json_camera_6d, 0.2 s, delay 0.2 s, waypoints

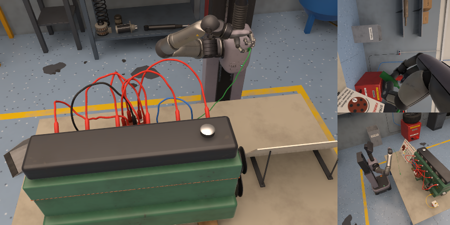R 332 -252 1236, 51 83 22, 85 -53 0, 2, tips 15 28 90, 16 47 92, 6 38 53, -8 37 46. Base. Camera 1102, -4 -69 -72
{"arm": {"position": [0.332, -0.252, 1.236], "rotation": [-0.112, -0.187, 0.976, 0.850, -0.527, -0.004], "gripper": 0.002, "thumb": [0.015, 0.028, 0.090], "index": [0.016, 0.047, 0.092], "middle": [0.006, 0.038, 0.053], "ring": [-0.008, 0.037, 0.046]}, "base": [0.000, 0.000, 0.000]}

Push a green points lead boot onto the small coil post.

{"arm": {"position": [0.324, -0.262, 1.241], "rotation": [-0.434, 0.197, 0.879, 0.726, -0.501, 0.471], "gripper": 0.001, "thumb": [0.016, 0.034, 0.087], "index": [0.017, 0.040, 0.087], "middle": [0.005, 0.038, 0.053], "ring": [-0.008, 0.037, 0.047]}, "base": [0.000, 0.000, 0.000]}
